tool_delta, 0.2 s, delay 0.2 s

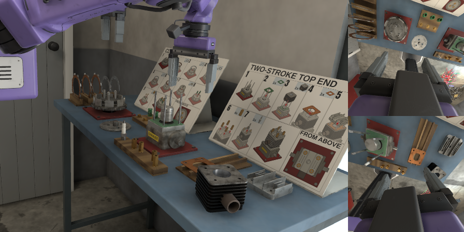R 55 146 813, 0 100 1, 89 1 -47, 94. L -220 67 1183, 0 100 0, 61 0 -79, 94. Base. Camera 371, 2 28 96, 100 -8 0

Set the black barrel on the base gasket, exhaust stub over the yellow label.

R419594539500499451500 L500500500 B500500500
